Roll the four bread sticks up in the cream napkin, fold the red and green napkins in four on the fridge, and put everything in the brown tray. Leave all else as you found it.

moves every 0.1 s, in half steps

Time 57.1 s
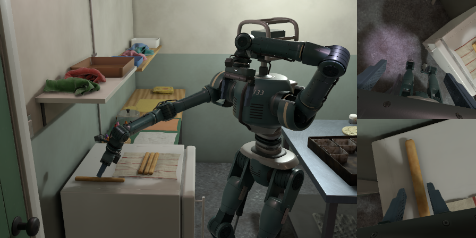C519 R411683605453588505510500600040e486626659 L552587560486598490441500581110e626545533

R493532500
R497528501
R500522500
R500514500
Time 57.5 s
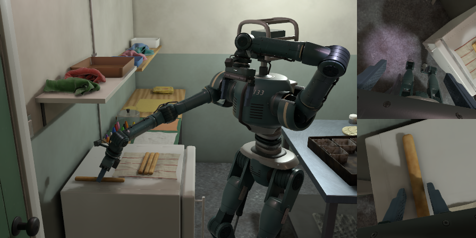C519 R410689605453588504509500600040e487628656 L552587560486598490441500581110e626545533

hold
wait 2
R500500500500500500497
R500500500500500500496
hold
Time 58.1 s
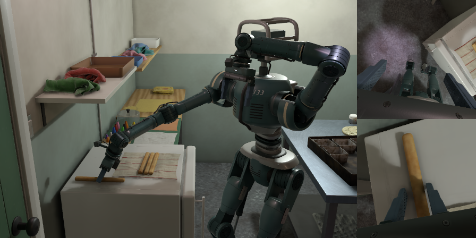C519 R410689605453588504509500600036e487628656 L552587560486598490441500581110e626545533

R500500500500500500497
hold
R500500500500500500497
hold
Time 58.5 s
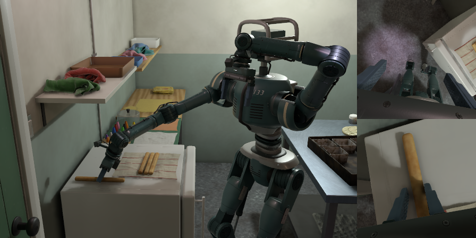C519 R410689605453588504509500600030e487628656 L552587560486598490441500581110e626545533

R500500500500500500497
hold
R500500500500500500497
hold
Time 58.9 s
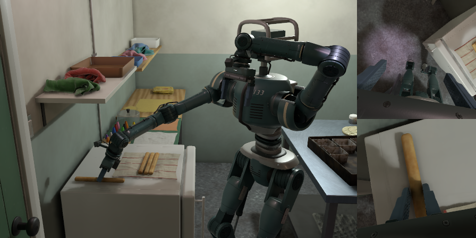C519 R410689605453588504509500600024e487628656 L552587560486598490441500581110e626545533

R500500500500500500497
hold
hold
hold
R500500500500500500497
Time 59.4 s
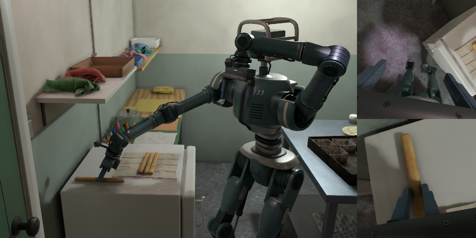C519 R410689605453588504509500600021e487628656 L552587560486598490441500581110e626545533

R500500500500500500496
hold
hold
R500490500
R500488500
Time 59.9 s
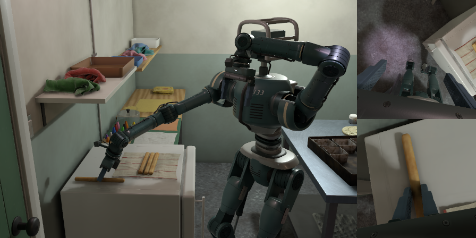C519 R410689605453588504509500600019e487628656 L552587560486598490441500581110e626545533

R500492500
hold
hold
R502488501
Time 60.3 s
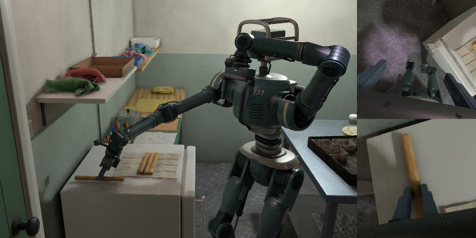C519 R410688605453588504509500600019e487628656 L552587560486598490441500581110e626545533

R504474500
R506462501
R510458503
R513462505500496500500
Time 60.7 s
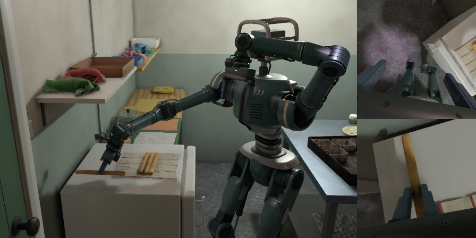C519 R412680606453588504509500600019e485626660 L552587560486598490441500581110e626545533

R517470507500490500500
R520478509500482500500
R525482512500472500500
R532484516500468500500
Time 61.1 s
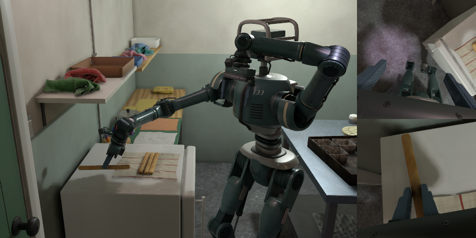C519 R417675608453588497493500600019e484626670 L552587560486599490441500581110e626545533

R538484522500468500500
R542486527500468500500
R545486531500466500500e503492578
R547490535500466500500e505488575
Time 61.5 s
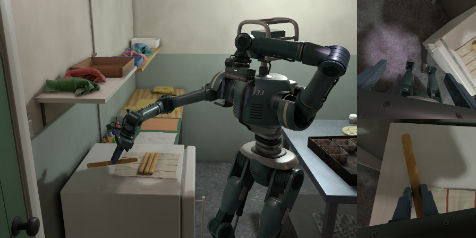C519 R426672614455588485468500595019e484626687 L552587560486599490441500581110e626545533

R549492536501468498500
R549492536501468498500
R547492535500468500500
R547496535500466500500
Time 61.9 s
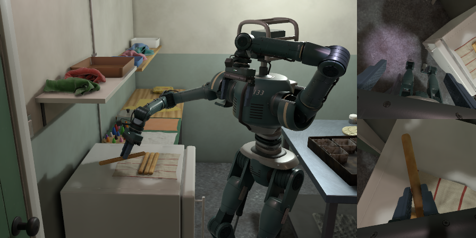C519 R437670622460588475446500584019e486624702 L552587560486599490441500581110e626545533

R544498532500468500500
R540500530500468500500
R537502531500466500500
R537504531500466500500
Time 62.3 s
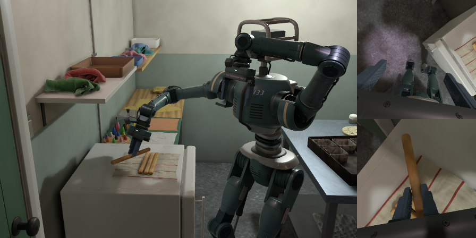C519 R445670628467588466427499568019e491620715 L552587560486599490441500581110e626545533

R537504531500468500500
R536506530501468498500
R537508531501468498500
R536510530500468500500
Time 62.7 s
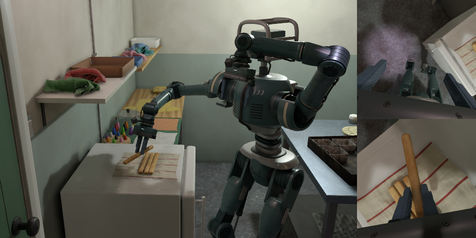C519 R453671635477588459413500549019e496616724 L552587560486598490441500581110e626545533

R535510532500468500500
R536512533500466500500
R536516533500466500500
R534518534500468500500
